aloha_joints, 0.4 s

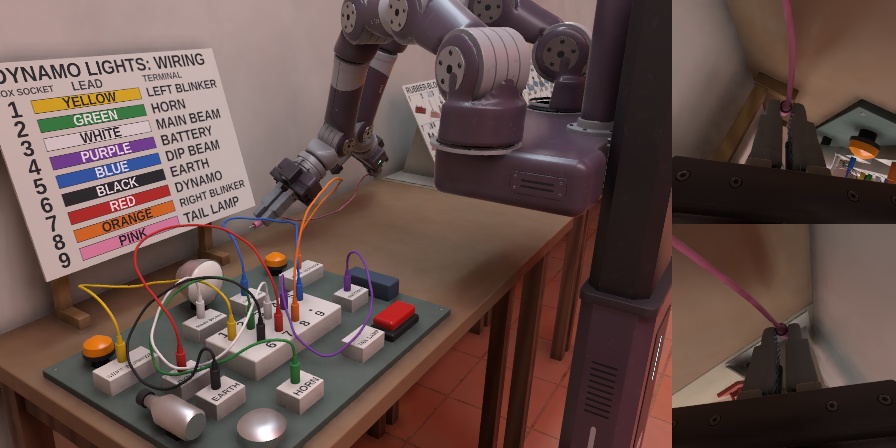R joints -10 60 21 79 98 -51 6, 532 -276 71, 24 -73 -64, 91 -5 40, 11. L joints -26 63 18 79 111 -57 -1, 509 165 70, 26 74 -62, -95 8 -31, 11. Torso joints 806. Base. Camera -286 1004 468, 56 -76 -34, -81 -59 0
[-0.454, 1.106, 0.307, 1.373, 1.933, -0.994, -0.016, 0.11, -0.182, 1.055, 0.360, 1.387, 1.718, -0.886, 0.112, 0.11, 0.806, 0.000, 0.000, 0.000]

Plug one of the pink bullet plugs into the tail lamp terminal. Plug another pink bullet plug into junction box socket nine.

[-0.439, 0.865, 0.428, 1.540, 1.840, -0.823, 0.456, 0.00, -0.165, 0.849, 0.473, 1.481, 1.650, -0.749, 0.608, 0.00, 0.806, 0.000, 0.000, 0.000]
